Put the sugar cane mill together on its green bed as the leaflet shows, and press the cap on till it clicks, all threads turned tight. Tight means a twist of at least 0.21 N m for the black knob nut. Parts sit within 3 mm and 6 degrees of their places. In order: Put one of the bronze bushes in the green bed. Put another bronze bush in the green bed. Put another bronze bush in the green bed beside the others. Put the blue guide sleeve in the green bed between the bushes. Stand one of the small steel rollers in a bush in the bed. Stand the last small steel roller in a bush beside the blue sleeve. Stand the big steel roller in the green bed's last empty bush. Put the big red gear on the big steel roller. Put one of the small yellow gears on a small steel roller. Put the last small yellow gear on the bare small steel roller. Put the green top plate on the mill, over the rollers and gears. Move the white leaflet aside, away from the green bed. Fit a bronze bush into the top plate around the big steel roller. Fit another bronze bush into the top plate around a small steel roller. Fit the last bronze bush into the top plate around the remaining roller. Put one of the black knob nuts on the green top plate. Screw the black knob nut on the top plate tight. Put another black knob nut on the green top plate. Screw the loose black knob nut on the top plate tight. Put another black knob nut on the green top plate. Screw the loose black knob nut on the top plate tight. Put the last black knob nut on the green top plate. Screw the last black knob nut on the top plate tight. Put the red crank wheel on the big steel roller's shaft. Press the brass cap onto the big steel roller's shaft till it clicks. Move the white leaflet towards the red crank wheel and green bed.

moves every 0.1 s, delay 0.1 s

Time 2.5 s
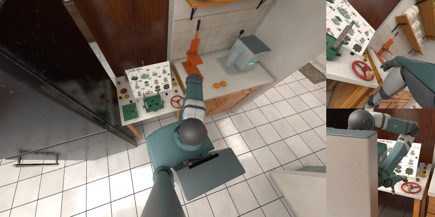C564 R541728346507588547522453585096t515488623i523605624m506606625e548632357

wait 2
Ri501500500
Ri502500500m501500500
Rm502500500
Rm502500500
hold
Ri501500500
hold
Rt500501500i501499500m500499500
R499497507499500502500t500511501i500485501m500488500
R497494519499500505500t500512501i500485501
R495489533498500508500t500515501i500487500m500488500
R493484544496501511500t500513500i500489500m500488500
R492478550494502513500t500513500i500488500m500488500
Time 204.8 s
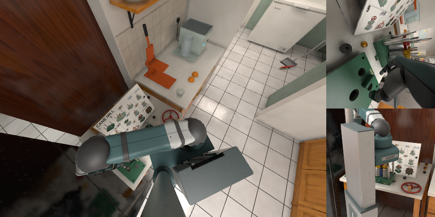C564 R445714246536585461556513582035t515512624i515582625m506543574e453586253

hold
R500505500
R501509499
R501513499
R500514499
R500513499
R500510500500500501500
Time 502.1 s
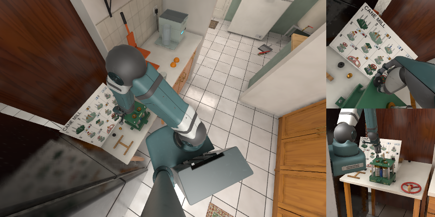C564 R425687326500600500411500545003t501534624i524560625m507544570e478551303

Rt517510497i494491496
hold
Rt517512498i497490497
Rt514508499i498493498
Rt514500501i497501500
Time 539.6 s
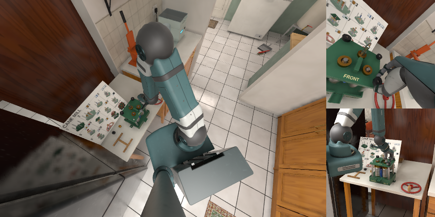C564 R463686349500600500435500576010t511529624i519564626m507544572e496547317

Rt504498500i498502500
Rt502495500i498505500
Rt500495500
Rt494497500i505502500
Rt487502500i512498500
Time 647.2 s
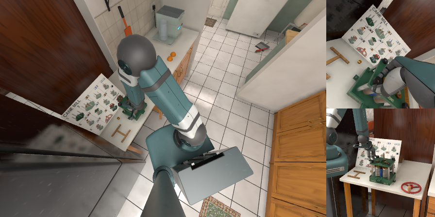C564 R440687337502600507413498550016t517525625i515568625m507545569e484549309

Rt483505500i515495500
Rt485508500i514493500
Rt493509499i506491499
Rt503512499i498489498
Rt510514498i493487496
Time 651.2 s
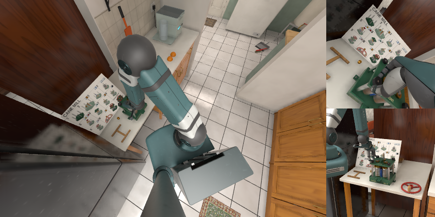C564 R440687337502600507413498550017t516524625i516569625m507545569e484549309

Rt487509500i513492500
Rt496510499i505491499
Rt505512499i496489498
Rt510513498i493487496
Rt511508499i494491497
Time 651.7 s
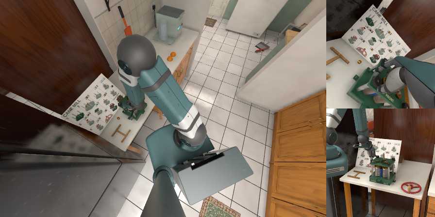C564 R440687337502600507413498550002t501534624i530558625m507545569e484549309

Rt511507499i494492497
Rt511507499
Rt511508498i493492496
Rt512509497i493492496
Rt513510497i493491496
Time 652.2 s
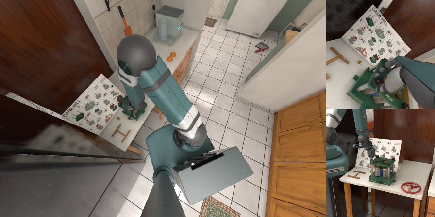C564 R440687337502600507413498550006t505532625i526561625m507545569e484549309

Rt512511496i494490496
Rt511513496i495489496
hold
R500500500t504499500i497501500
Rt503496500i498504500
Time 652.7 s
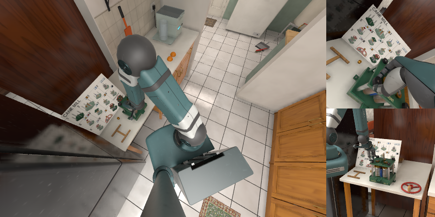C564 R440687337502600507413498550011t515529624i516564625m507545569e484549309

Rt502495500i499505500
Rt498497500i503503500
Rt490500500i509501500
Rt484504500i515496500
Rt484507500i515493500
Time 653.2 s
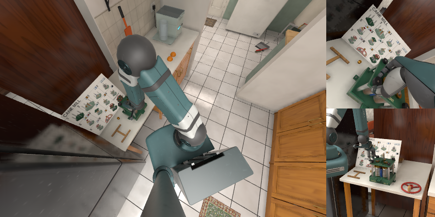C564 R440687337502600507413498550017t514524625i518569625m507545569e484549309

Rt491509500i508492500
Rt501511499i499489498
Rt509513499i493487497
Rt511512498i493487496
Rt511507499i494491497
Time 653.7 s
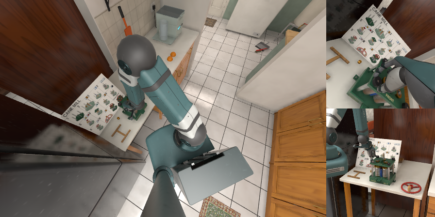C564 R440687337502600507413498550002t501535625i530558625m507545569e484549309

Rt511507499i494492497
Rt512507498i494492496
Rt513509498i494492496
Rt513510497i493491496
Rt513511496i493490496
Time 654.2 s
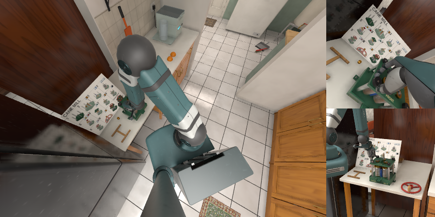C564 R440687337502600507413498550006t505532624i526561625m507545569e484549309

Rt513512496i494489496
Ri496488496
Rt510514496
Rt505498500i498503500
Rt503496500i498505500
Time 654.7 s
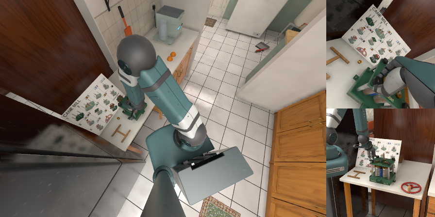C564 R440687337502600507413498550011t515528625i516564625m507545569e484549309

Rt500496500i500505500
Rt493498500i506502500
Rt486502500i513498500
Rt483507500i516493500
Rt488508499i511492499
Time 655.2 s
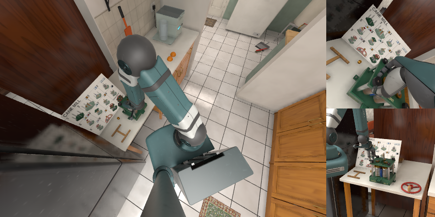C564 R440687337502600507413498550017t511524625i521569625m507545569e484549309

Rt497510500i503491499
Rt506512499i495488498
Rt510513499i493487497
Rt512508499i494490497
hold
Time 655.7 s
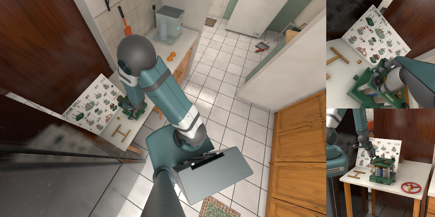C564 R440687337502600507413498550002t501534625i530559625m507545569e484549309

Rt512508498i494491496
Rt512509498i493492496
Rt513509497i492491496
Rt514510497i493491496
Rt514512496i494489496
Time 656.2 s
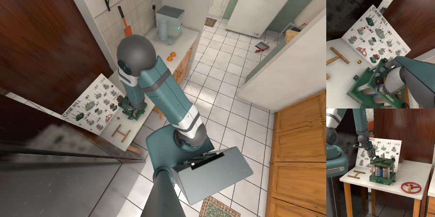C564 R440687337502600507413498550007t505531625i525562626m507545569e484549309

Ri495488496
Rt511514496
Rt506500500i497501500
Rt504497499i499504499
Rt501496499i499504499
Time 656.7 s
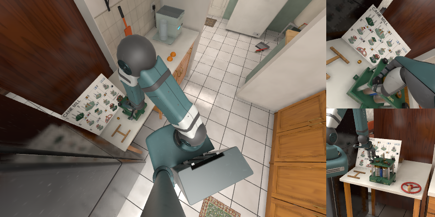C564 R440687337502600507413498550012t516528625i515565626m507545569e484549309

Rt496497499i504503499
Rt488500500i510500500
Rt483505500i515495500
Rt485508500i514492500
Rt494510500i507491500
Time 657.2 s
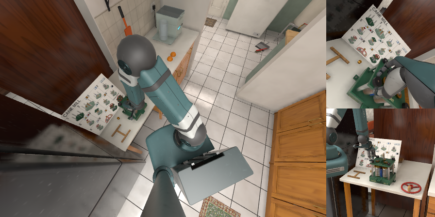C564 R440687337502600507413498550016t507525624i525568625m507545569e484549309

Rt503512500i498489499
Rt510513499i493487497
Rt512509500i493490497
hold
Rt511507499i494492497
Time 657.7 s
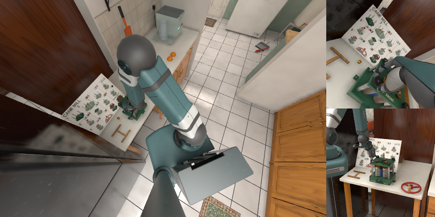C564 R440687337502600507413498550002t502534625i529558625m507545569e484549309

R500501500t512508498i494492496
Rt512509497i493492496
Rt513510496i493491495
Rt512511496i493490496
Rt512512496i495489496
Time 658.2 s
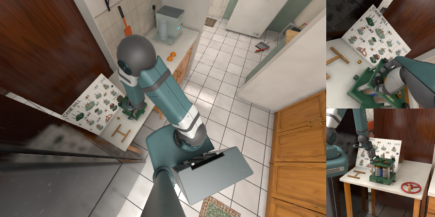C564 R440687337502600507413498550008t508530625i523562625m507545569e484549309

Rt510513496i496488496
Rt505500500i497501500
Rt503497500i498503500
Rt502495500i499505500
Rt499496500i502504500
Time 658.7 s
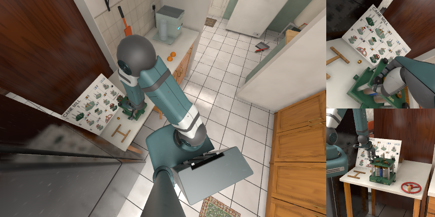C564 R440687337502600507413498550014t516527625i515566625m507545569e484550309

Rt492499500i508502500
Rt485503500i514497500
Rt483507500i515493500
Rt490509500i510492500
Rt499511499i501490498
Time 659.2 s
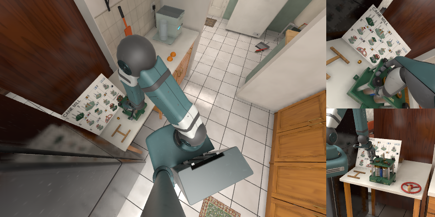C564 R440687337502600507413498550014t504526625i528566625m507545569e484550309

Rt508513499i494487497
Rt510513498i492487496
Rt511508499i494491497
Rt511507499i495492497
Rt512507499i494492497
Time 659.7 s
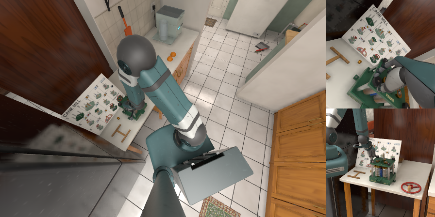C564 R440687337502600507413498550002t502535624i528558625m507545569e484550309

Rt512508497i493492496
Rt513509497i493492496
Rt513511496i493490496
Rt513512496
Ri496488496
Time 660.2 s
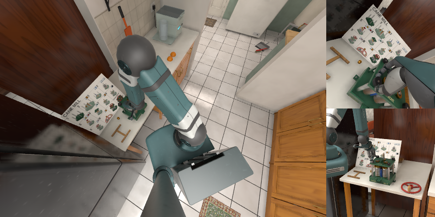C564 R440687337502600507413498550010t510529625i520563625m507545569e484550309

Rt509514496
Rt504499500i497502500
Rt503496500i498505500
Rt501496500i499505500
Rt495498500i505503500
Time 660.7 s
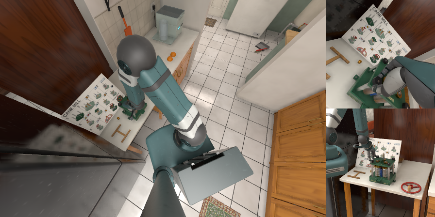C564 R440687337502600507413498550014t516526625i515566625m507545569e484550309

Rt487501500i512499500
Rt483506500i516494500
Rt487508500i513492500
Rt496510500i505491499
Rt505512499i497489498
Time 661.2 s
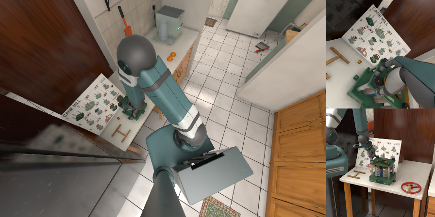C564 R440687337502600507413498550011t501528625i530564626m507545569e484550309

Rt510513498i493487496
Rt511509499i493490497
Rt511508499i494491497
Rt511508498i493491496
Rt512508498i493491496
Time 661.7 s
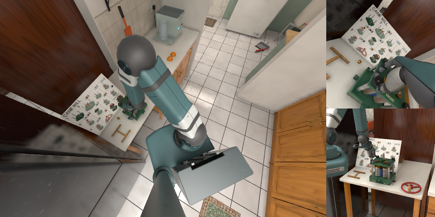C564 R440687337502600507413498550003t503533625i529559625m507545569e484550309

Rt513509497i493491496
Rt513511497i493490496
Rt513512496i494489496
Rt512513496i495488496
Rt511514496
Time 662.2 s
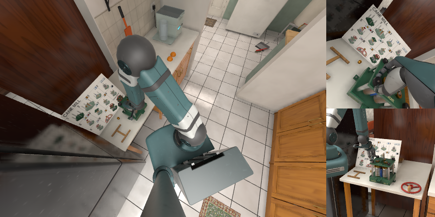C564 R440687337502600507413498550011t511528625i519564626m507545569e484550309

Rt506500500i498501500
Rt504498500i499503500
Rt502496499i499504499
Rt498497499i502503499
Rt490500500i509500500
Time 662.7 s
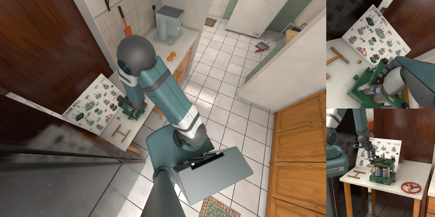C564 R440687337502600507413498550016t517525625i515568626m507545569e484550309

Rt484504500i515496500
Rt484508500i515493500
Rt491509500i508492500
Rt501511500i499490499
Rt509513499i494487497
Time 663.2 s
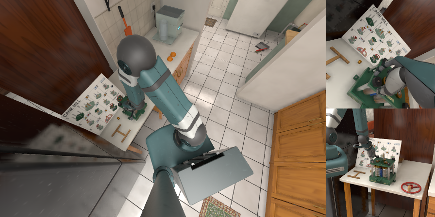C564 R440687337502600507413498550007t499531625i532562625m507545569e484550309

Rt511513498i493487496
Rt511508499i494491497
R500500500t512507499
Ri493492496
Rt513509498i493492496
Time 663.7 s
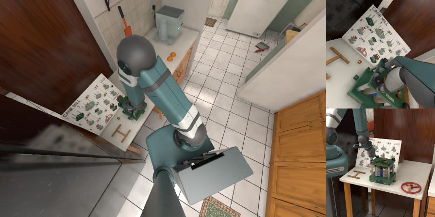C564 R440687337502600507413498550003t502533625i528559625m507545569e484550309

Rt514509497i493492496
Rt514510497i493491496
Rt514511497i494490496
Rt514512497i495489496
hold
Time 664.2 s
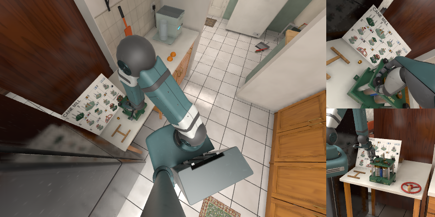C564 R440687337502600507413498550009t506530624i520563625m507545569e484550309

Rt510497500i497503500
Rt510494500i498506500
Rt508495500i500506500
Rt497499500i506502500
Rt488503500i512498500
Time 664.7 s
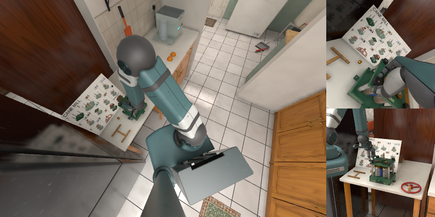C564 R440687337502600507413498550017t515524624i516568625m507545569e484550309

Rt485507500i515493500
Rt489508500i510492500
Rt498510500i503491499
Rt506512499i495488497
Rt510513498i493487496
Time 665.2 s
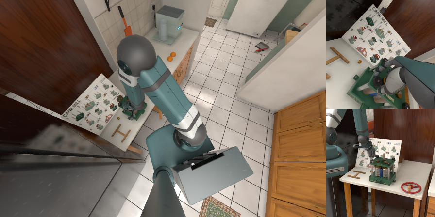C564 R440687337502600507413498550006t500532624i532561625m507545569e484550309

Rt511508499i494490497
Ri494491497
Rt510508499
Rt510508499i494491497
Rt511508498
Rt512508498i494491496
hold
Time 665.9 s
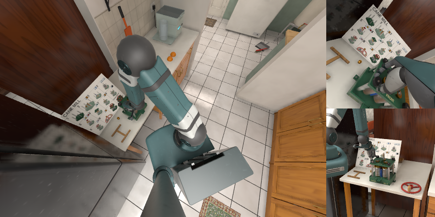C564 R440687337502600507413498550004t503533624i527560625m507545569e484550309

Rt512509498i495491496
hold
Rt504497501i499503500
Rt503495501i501506500
Rt502495501i502506500
Rt499498500i504503500
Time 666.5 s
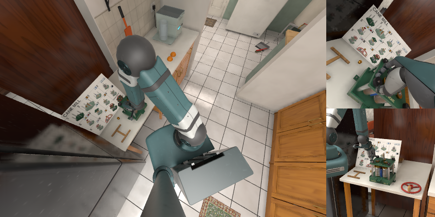C564 R440687337502600507413498550010t505529624i524564625m507545569e484550309

Rt495501500i505499500
Rt493504500i506496500
Rt494505500i506495500
Rt499507500i502494500
Rt505510499i496491498
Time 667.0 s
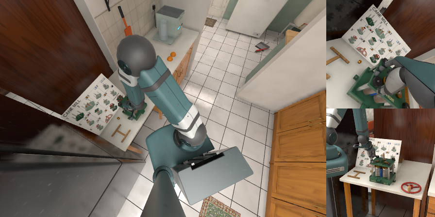C564 R440687337502600507413498550009t499530625i531563625m507545569e484550309

Rt510512499i492487497
Rt512508499i493490497
hold
hold
Rt510508499
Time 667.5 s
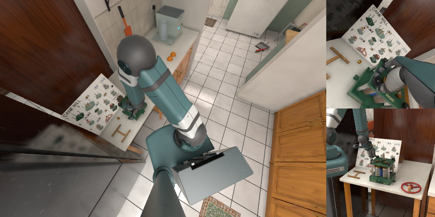C564 R440687337502600507413498550004t502533624i528559625m507545569e484550309

Ri496491497
Rt511508499i495491497
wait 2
Ri496491496
Rt502499500i500501500
Rt500497500i502503500
Rt499496500i503505500
Rt498498500i503503500
Rt497500500i503501500
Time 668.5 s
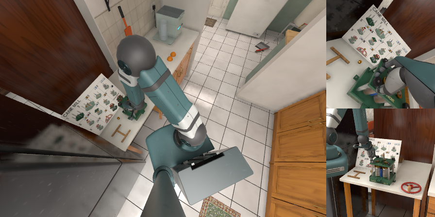C564 R440687337502600507413498550009t503530624i528563625m507545569e484550309

Rt496502500i503498500
Rt497503500i503497500
Rt499504500i501496499
Rt504507500i497493499
Rt509511499i493489497
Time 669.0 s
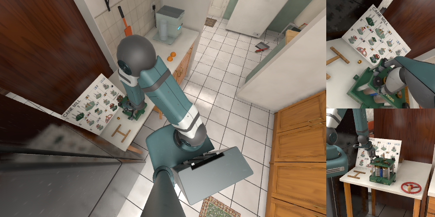C564 R440687337502600507413498550005t499532624i532561625m507545569e484550309

Rt511512498i492488496
Rt512508499i494491497
hold
hold
hold
hold
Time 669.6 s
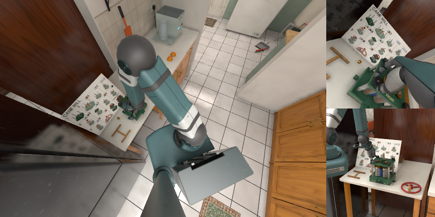C564 R440687337502600507413498550003t502533624i529559625m507545569e484550309

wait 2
Rt510508499
hold
Rt506509499i496492497
Rt501503500i500498499
Rt497498500i503503500
Rt499496500i503504500
Rt504494500i498507500
Rt510492500i491507500
Rt514493500i486506500
Rt499500500i501500500
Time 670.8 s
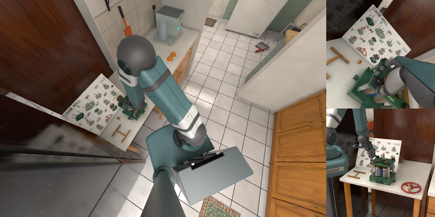C564 R440687337502600507413498550014t507527624i525567625m507545569e484550309

Rt499501500i501500500m500500502
Rt503499500i497501500m500499504
Rt508498500i490502500m500499504
Rt507508500i492501500
Rt503507500i496498500
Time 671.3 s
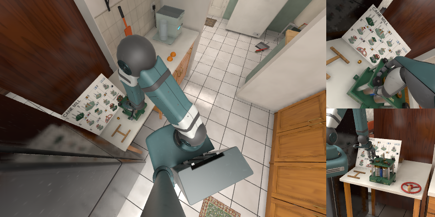C564 R440687337502600507413498550016t512525625i519569625m507544573e484550309

Ri499496500
Rt501500499i500496500
Ri500495500
Rt501507498i501497499
Rt501513497i501494498m500500498
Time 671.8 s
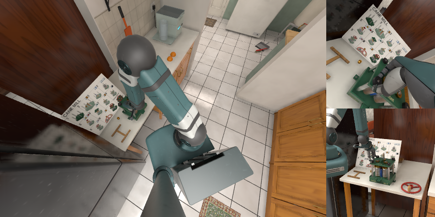C564 R440687337502600507413498550013t515527625i515566626m507543574e484550309

Rt501517496i501491497m500500497
hold
Rm500500497
Rt501514497m500500497
Ri502490498m500500497
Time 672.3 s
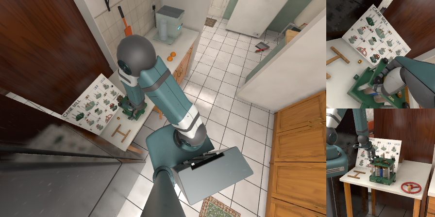C564 R440687337502600507413498550010t515529624i515566625m507544570e484550309

Rm500500497
hold
Ri501490497m500500497
hold
Rm500500497
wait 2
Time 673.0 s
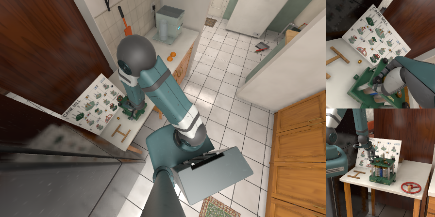C564 R440687337502600507413498550010t515529625i515566625m507544564e484550309

Rm500501499
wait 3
Rt501509498i501492498m500500501
Rt500497500i500503500m500500502
Rt499495500i501505500m500499503
Rt494497500i506504500
Rt488501500i511500500m500500503
Rt484506500i514494500
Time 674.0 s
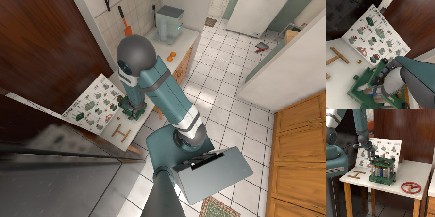C564 R440687337502600507413498550016t514525625i517570625m507544566e484550309

Rt488508500i511492500m500500502
Rt496510499i504491499
Rt506513499i497489498m500500501
Rt510514499i493487497m500500501
Rt512508500i494491498
